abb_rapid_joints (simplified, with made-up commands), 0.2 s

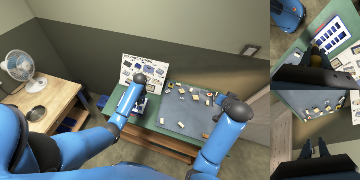R joints 17 5 133 0 -87 0, 542 -359 410, 75 -23 -62, 29 96 0, 26. L joints -16 22 87 0 -109 -46, 545 84 217, 0 0 -100, 89 46 0, 30. Torso joints 827. Base. Camera 103 16 945, 58 13 -80, 21 -98 0
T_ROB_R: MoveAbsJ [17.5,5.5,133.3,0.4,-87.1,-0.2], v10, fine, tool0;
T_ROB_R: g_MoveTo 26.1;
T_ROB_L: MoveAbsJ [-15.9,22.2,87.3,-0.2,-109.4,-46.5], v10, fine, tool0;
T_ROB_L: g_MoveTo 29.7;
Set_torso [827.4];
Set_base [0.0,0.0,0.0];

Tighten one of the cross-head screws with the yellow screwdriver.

T_ROB_L: MoveAbsJ [-15.8,22.3,87.3,-0.2,-109.6,-18.1], v10, fine, tool0;
T_ROB_L: g_MoveTo 0.3;
Set_base [-0.2,-0.1,0.0];
